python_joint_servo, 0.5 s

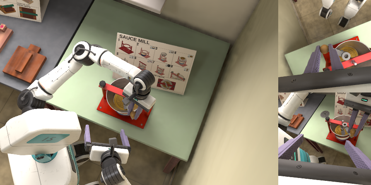R joints 88 22 -25 116 -72 101 41, 306 -5 395, 7 74 -67, 89 -35 -30, 128. L joints 113 19 -86 72 -56 106 -85, 445 61 272, -21 -15 -97, -57 82 0, 24. Torso joints 304. Base. Camera 300 -334 1651, 14 33 -94, 95 -32 2
right.servo_j([1.527, 0.376, -0.435, 2.030, -1.264, 1.757, 0.709])
right.gripper.move(0.128)
left.servo_j([1.974, 0.338, -1.503, 1.254, -0.986, 1.854, -1.477])
left.gripper.move(0.024)
torso.move(0.304)
base.move(0.000, 0.000, 0.000)

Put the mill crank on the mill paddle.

right.servo_j([1.527, 0.376, -0.435, 2.032, -1.264, 1.757, 0.709])
left.servo_j([2.039, 0.395, -1.618, 1.321, -0.912, 1.867, -1.802])
left.gripper.move(0.000)
